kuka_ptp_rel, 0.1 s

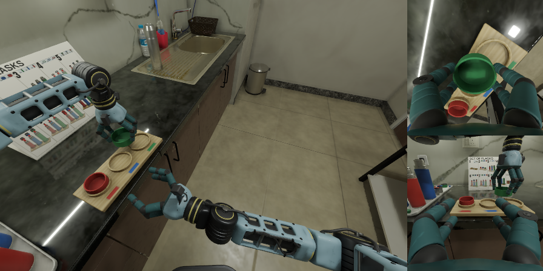R joints 20 28 -73 121 -33 -16 149, 340 153 937, 43 90 0, 90 -43 0, 69, tips 19 -42 131, 19 43 132, -19 42 131, -19 -43 132. L joints 87 48 -86 82 -92 92 -53, 543 279 932, -1 0 -100, 5 -100 0, 61, tips 19 38 131, 19 -40 131, -19 -39 131, -19 38 131. Torso joints 667. Base. Camera 133 -1 1366, 68 -2 -74, -3 -100 0

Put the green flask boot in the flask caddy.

R: GRIP(68.8)
L: PTP_REL {A1 -0.40, A2 -1.51, A3 -0.11, A4 -1.15, A5 -0.31, A6 -0.45, A7 0.36}
L: GRIP(46.3)
